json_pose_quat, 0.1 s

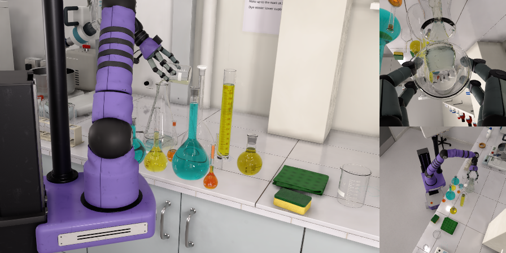R 352 436 295, 65 -31 -69, 50 86 9, 59, tips 19 -39 146, 18 36 147, -18 37 146, -18 -38 146. Camera -88 -985 601, 32 89 -33, 94 -33 5
{"arm": {"position": [0.352, 0.436, 0.295], "rotation": [0.386, 0.257, 0.884, -0.064], "gripper": 0.059, "thumb": [0.019, -0.039, 0.146], "index": [0.018, 0.036, 0.147], "middle": [-0.018, 0.037, 0.146], "ring": [-0.018, -0.038, 0.146]}}

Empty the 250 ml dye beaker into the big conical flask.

{"arm": {"position": [0.349, 0.438, 0.296], "rotation": [0.414, 0.252, 0.872, -0.071], "gripper": 0.044, "thumb": [0.019, -0.013, 0.140], "index": [0.018, 0.000, 0.136], "middle": [-0.018, 0.001, 0.135], "ring": [-0.018, -0.001, 0.136]}}
